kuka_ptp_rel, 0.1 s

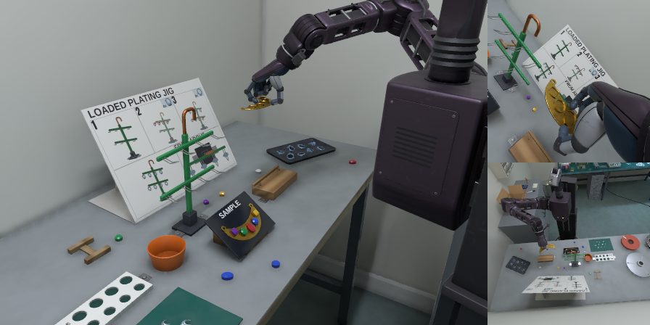R joints 123 34 -109 114 86 -55 54, 477 -10 262, 0 0 -100, 85 52 0, 19, tips 14 17 90, 14 61 92, 5 37 56, -9 35 50, -18 34 45. Torso joints 621. Base. Camera -209 669 548, 68 -60 -42, -66 -75 0

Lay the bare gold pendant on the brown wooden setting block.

PTP_REL {A1 -0.65, A2 0.48, A3 -0.63, A4 0.96, A5 -1.83, A6 0.19, A7 1.70}
GRIP(4.5)
